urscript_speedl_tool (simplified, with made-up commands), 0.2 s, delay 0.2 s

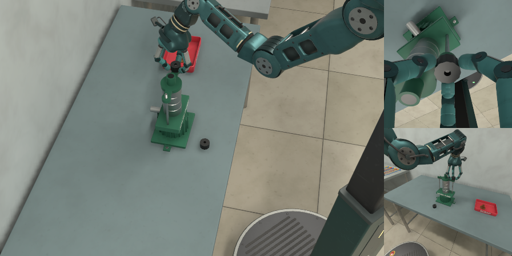R -51 1112 1102, 0 100 1, 97 -1 23, 32, tips 0 -26 152, 21 12 152, -21 12 152. Base. Camera 1363, 0 79 61, 100 0 0

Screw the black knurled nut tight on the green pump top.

speedl(in_tool([0.005, -0.001, -0.003, 0.01, 0.04, -2.06]), a=5)
rq_move(178)
set_thumb([0.000, 0.010, 0.000])
set_index([-0.013, -0.005, -0.001])
set_middle([0.019, -0.012, -0.001])
set_base([0.000, 0.000, 0.00])
